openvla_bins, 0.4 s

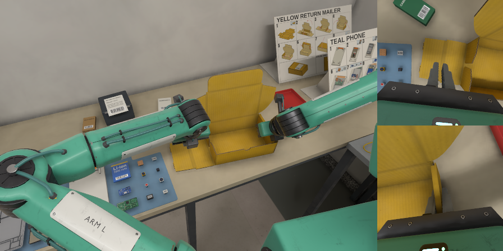R 281 20 908, -11 14 98, 97 -18 14, 9. L -4 55 794, -7 36 93, 97 -18 14, 8. Base. Camera 687, -3 -71 -70

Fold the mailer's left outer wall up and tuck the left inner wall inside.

128 128 128 128 128 128 14 79 140 140 56 143 117 0 128 128 128
